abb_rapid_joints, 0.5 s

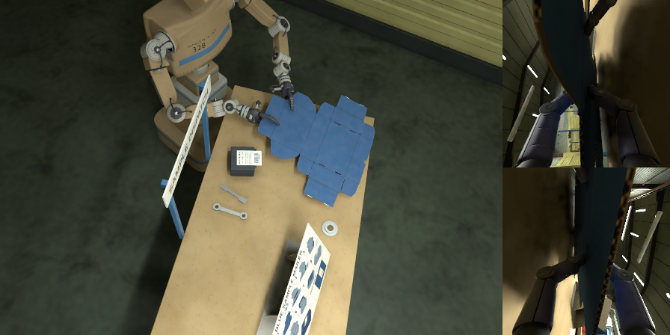R joints 49 22 -67 90 26 -32 43, 637 -88 902, 95 32 -5, 6 0 100, 0, tips 0 -7 145, 0 6 146. L joints 57 24 -70 82 7 -13 58, 633 31 902, 78 -62 -6, -7 1 -100, 0, tips 0 7 146, 0 -6 146. Torso joints 381. Base. Camera 1171 -1009 2525, -26 37 -89, 75 66 6
T_ROB_R: MoveAbsJ [48.8,21.9,-67.1,89.9,25.7,-32.4,42.8], vmax, fine, tool0;
T_ROB_R: g_MoveTo 0.0;
T_ROB_R: Set_thumb [0.0,-6.6,145.4];
T_ROB_R: Set_index [0.0,6.2,145.7];
T_ROB_L: MoveAbsJ [56.9,23.8,-70.2,81.9,6.8,-12.7,58.4], vmax, fine, tool0;
T_ROB_L: g_MoveTo 0.0;
T_ROB_L: Set_thumb [0.0,7.0,145.9];
T_ROB_L: Set_index [0.0,-5.7,146.0];
Set_torso [381.0];
Set_base [0.0,0.0,0.0];

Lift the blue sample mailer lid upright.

T_ROB_R: MoveAbsJ [49.5,21.2,-60.4,88.6,5.8,-40.9,54.8], vmax, fine, tool0;
T_ROB_R: Set_thumb [0.0,16.0,132.7];
T_ROB_R: Set_index [0.0,-35.0,110.2];
T_ROB_L: MoveAbsJ [60.5,22.8,-67.1,78.0,-11.9,-16.5,72.7], vmax, fine, tool0;
T_ROB_L: Set_thumb [0.0,-16.7,133.0];
T_ROB_L: Set_index [0.0,35.3,111.3];
